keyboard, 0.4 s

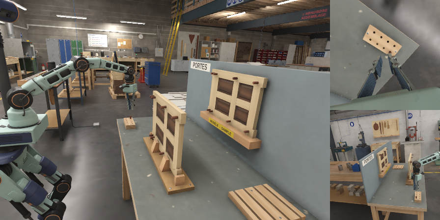R -248 424 1409, 5 100 0, -91 4 41, 22. Base. Camera 564, 1 30 95, 100 -4 0

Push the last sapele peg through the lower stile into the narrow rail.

> a8 f32 w16 k1 e2 j3
